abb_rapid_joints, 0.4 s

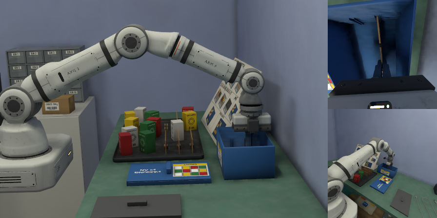R joints 1 59 58 0 64 -93, 768 -18 43, -1 0 -100, 100 2 -1, 2. Torso joints 472. Base. Camera 572 -1500 520, -4 98 -22, 100 4 -4
MoveAbsJ [1.4,58.8,57.6,-0.1,64.2,-92.6], vmax, fine, tool0;
g_MoveTo 2.2;
Set_torso [472.5];
Set_base [0.0,0.0,0.0];

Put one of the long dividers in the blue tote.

MoveAbsJ [1.4,59.0,57.4,-0.2,64.2,-92.5], vmax, fine, tool0;
g_MoveTo 17.2;
Set_base [0.1,0.0,0.0];
